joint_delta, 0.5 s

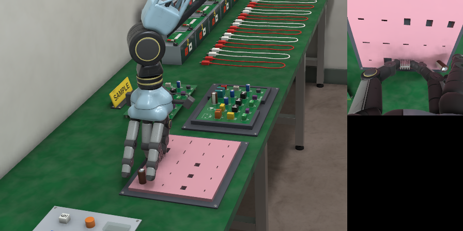R joints -24 42 10 105 -11 34 -61, 617 345 26, -1 1 -100, -20 98 2, 21, tips 0 -23 176, 30 118 162, 0 21 178, -30 118 162. Torso joints 474. Camera -110 1329 736, 50 -74 -45, -85 -52 -9

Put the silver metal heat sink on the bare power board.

R501493502500501507499485t500503499i500493505m500495499r500492506
